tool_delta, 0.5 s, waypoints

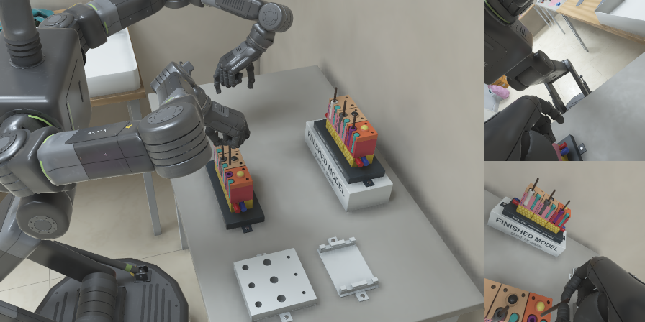R -32 825 943, 6 100 0, 100 -6 0, 0, tips 18 36 106, 19 52 108, 6 45 63, -10 42 56, -22 42 51. L -28 833 1197, 0 100 -1, 97 1 26, 49, tips 15 -3 124, 15 -90 125, 6 -44 74, -10 -41 66, -21 -39 59. Base. Camera 1037, -1 68 73, 100 1 0

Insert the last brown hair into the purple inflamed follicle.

R500494526t501506498i501494497m500500500r500500500l501499501 L499500500500500500501t500501500i500500500m500500500r500500499l500500500 B500500500
